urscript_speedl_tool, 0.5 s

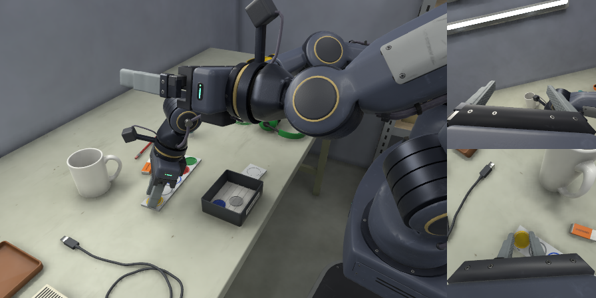R -174 496 530, -39 92 -10, -25 0 97, 31. L -85 162 410, -83 7 56, 55 29 78, 110. Camera 1269, -1 57 82, 100 2 0

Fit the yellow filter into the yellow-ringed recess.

speedl(in_tool([0.001, 0.000, 0.003, 0.00, 0.00, 0.00]), a=5) # right
rq_move(149) # right
speedl(in_tool([0.000, 0.000, 0.000, 0.00, 0.00, 0.00]), a=5) # left
rq_move(0) # left
